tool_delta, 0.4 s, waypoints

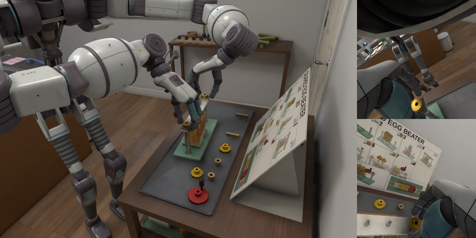R -4 454 687, 3 100 -3, 66 -5 -75, 35, tips 21 30 154, 34 86 154, 9 86 155. L 74 454 882, -5 100 2, 93 5 -35, 35, tips 22 -30 153, 33 -85 155, 9 -86 154. Base. Camera 605, -4 54 84, 100 6 0

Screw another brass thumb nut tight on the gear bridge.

R500500496500501475501t500500500i500500500m500500500 L500500498500499478501t500500500i500500500m499500500 B500500500
